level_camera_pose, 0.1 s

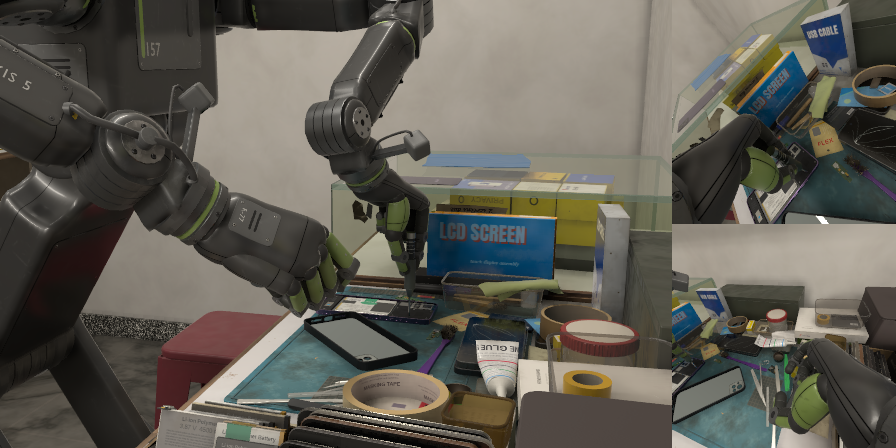R -31 214 699, 20 76 61, 95 0 -30, 16, tips 17 25 107, 17 69 108, 6 44 74, -10 40 66, -21 39 59. L 96 263 978, 8 100 -2, -64 4 -77, 2, tips 17 -34 124, 16 -56 126, 6 -45 62, -10 -44 55, -20 -38 54. Base. Camera 349, 0 21 98, 100 1 0
R492553425520576561595500470016t500500500i500500500m500500500r500500500l500500500 L524566495508600498436504423002t500500500i500500500m500500500r500500500l500500500 B500500500

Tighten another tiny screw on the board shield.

Rt500499500i500501500m500500499 L524566495508600497424504435000t501482494i504519492l501500500
